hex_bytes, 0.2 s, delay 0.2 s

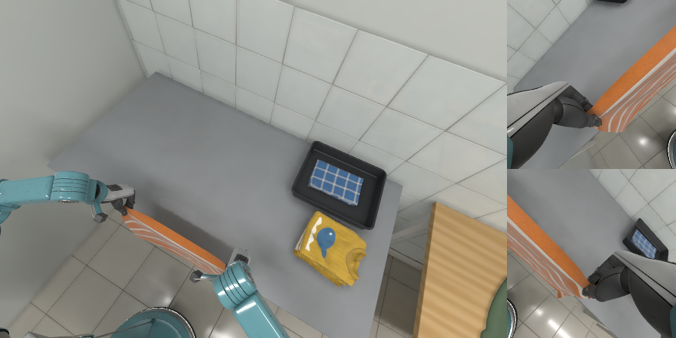R -7 741 53, -17 94 -30, 37 35 86, 0, tips 15 42 125, 19 53 126, 4 46 125. L -361 751 235, -15 94 -32, -48 -35 -80, 0, tips 17 -42 126, 21 -54 126, 5 -49 126. Base. Camera 1692, 6 88 47, 100 -7 0

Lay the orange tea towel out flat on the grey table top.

7EE8F887A87C7F5808FFF8008008008008008008008008007F672686E7AA804802FFF800800800800800800800800800800800800
